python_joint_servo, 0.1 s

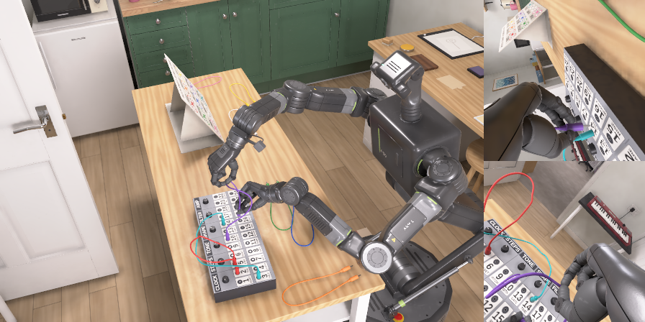R joints 119 4 -88 46 82 -73 33, 697 -4 239, -1 1 -100, 98 19 0, 0, tips 18 40 107, 19 51 108, 7 45 63, -10 43 56, -22 41 51. L joints 69 18 -48 93 -133 58 120, 653 -13 108, 84 -3 -55, 7 100 5, 3, tips 15 -36 124, 24 -57 126, 6 -52 125, -10 -43 56, -22 -42 51. Torso joints 174. Base. Camera 915 1067 1213, -20 -75 -63, -95 30 -6
right.servo_j([2.074, 0.071, -1.545, 0.803, 1.434, -1.283, 0.584])
right.gripper.move(0.000)
right.move_thumb(0.018, 0.040, 0.107)
right.move_index(0.019, 0.051, 0.108)
right.move_middle(0.007, 0.045, 0.063)
right.move_ring(-0.010, 0.043, 0.056)
right.move_little(-0.022, 0.041, 0.051)
left.servo_j([1.207, 0.312, -0.837, 1.631, -2.327, 1.010, 2.101])
left.gripper.move(0.003)
left.move_thumb(0.015, -0.036, 0.124)
left.move_index(0.024, -0.057, 0.126)
left.move_middle(0.006, -0.052, 0.125)
left.move_ring(-0.010, -0.043, 0.056)
left.move_little(-0.022, -0.042, 0.051)
torso.move(0.174)
base.move(0.000, 0.000, 0.000)

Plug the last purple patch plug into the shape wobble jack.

right.servo_j([2.074, 0.070, -1.546, 0.803, 1.433, -1.282, 0.586])
right.gripper.move(0.001)
right.move_thumb(0.020, 0.061, 0.092)
right.move_index(0.024, 0.033, 0.093)
right.move_ring(-0.011, 0.043, 0.056)
right.move_little(-0.021, 0.041, 0.051)
left.servo_j([1.206, 0.313, -0.836, 1.631, -2.326, 1.009, 2.101])
left.gripper.move(0.000)
left.move_thumb(0.016, -0.046, 0.121)
left.move_index(0.022, -0.049, 0.123)
left.move_middle(0.006, -0.049, 0.123)
left.move_ring(-0.011, -0.043, 0.055)
